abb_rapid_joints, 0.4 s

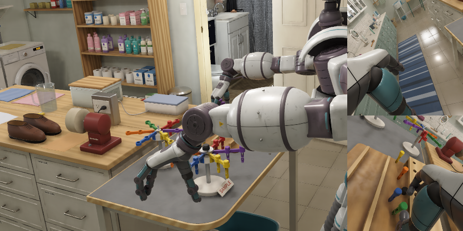R joints 39 61 -24 61 102 -78 -83, 612 -650 88, 0 1 -100, 46 89 1, 25, tips 24 27 134, 25 90 135, 8 55 93. L joints 84 113 -80 123 84 -46 15, 423 601 335, 0 0 -100, -100 0 0, 119, tips 21 14 152, 30 -130 154, 6 -130 154. Torso joints 554. Base. Camera 2 1582 952, 35 -87 -35, -94 -33 -9
T_ROB_R: MoveAbsJ [38.8,61.3,-24.5,61.1,102.3,-77.6,-83.1], vmax, fine, tool0;
T_ROB_R: g_MoveTo 25.2;
T_ROB_R: Set_thumb [24.3,26.6,133.6];
T_ROB_R: Set_index [24.9,89.7,134.8];
T_ROB_R: Set_middle [8.0,54.8,93.0];
T_ROB_L: MoveAbsJ [83.9,113.0,-80.1,123.0,83.6,-46.0,14.5], vmax, fine, tool0;
T_ROB_L: g_MoveTo 119.0;
T_ROB_L: Set_thumb [21.5,13.6,151.9];
T_ROB_L: Set_index [29.9,-129.7,153.6];
T_ROB_L: Set_middle [5.8,-130.2,154.5];
Set_torso [554.0];
Set_base [0.0,0.0,0.0];

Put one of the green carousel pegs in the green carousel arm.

T_ROB_R: MoveAbsJ [38.8,60.4,-24.7,60.0,101.8,-77.2,-84.0], vmax, fine, tool0;
T_ROB_R: g_MoveTo 17.4;
T_ROB_R: Set_thumb [24.3,31.6,133.6];
T_ROB_R: Set_index [26.0,83.5,135.7];
T_ROB_R: Set_middle [8.0,54.9,93.0];
